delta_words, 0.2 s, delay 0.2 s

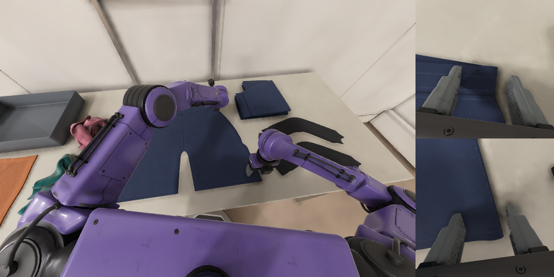R 203 574 202, 1 100 -6, 99 0 13, 55. L 30 568 592, -8 79 61, 99 0 13, 60. Base. Head 6 57. Camera 1415, 0 84 54, 100 0 0

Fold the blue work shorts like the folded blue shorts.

R down 7 tipaway 0 L down 8 E500500
